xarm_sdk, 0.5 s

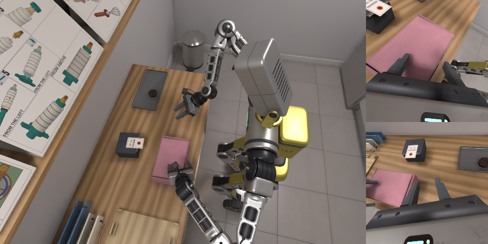R 442 -52 980, 70 31 -64, 41 -91 0, 40. L 382 189 899, 32 -68 -66, -91 -41 -3, 85. Base. Camera 249 498 1917, 14 -47 -87, -97 -22 -4
right.set_servo_cartesian([442.2, -51.9, 979.7, 179.9, -50.0, 24.0])
right.set_gripper_position(309)
left.set_servo_cartesian([382.2, 189.1, 898.5, -177.6, -49.0, -67.9])
left.set_gripper_position(661)
base.move(0.0, 0.0, 0.0)

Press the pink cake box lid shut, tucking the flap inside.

right.set_servo_cartesian([442.4, -51.7, 979.6, 179.7, -49.9, 24.2])
left.set_servo_cartesian([381.3, 190.1, 892.6, -178.8, -48.5, -67.0])
base.move(-0.1, 0.0, 0.0)
